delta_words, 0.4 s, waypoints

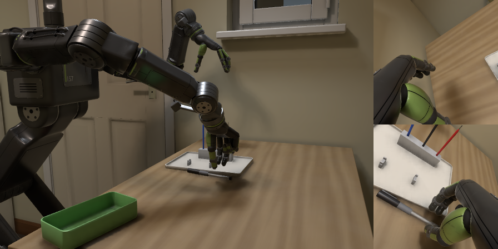R 86 268 912, -1 100 1, 54 0 84, 24, tips 15 27 124, 24 66 125, 6 66 125, -10 40 66, -21 39 60. L 94 5 1270, 0 100 0, -96 0 27, 96, tips 15 12 123, 21 -106 124, 4 -106 125, -13 -107 122, -28 -104 102. Base. Camera 317, 0 17 99, 100 2 0

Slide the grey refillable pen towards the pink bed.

R right 5 down 10 near 2 close 6t500505499i500499500m500497499r500500500l500500500 L right 0 tipaway 0 B500500500
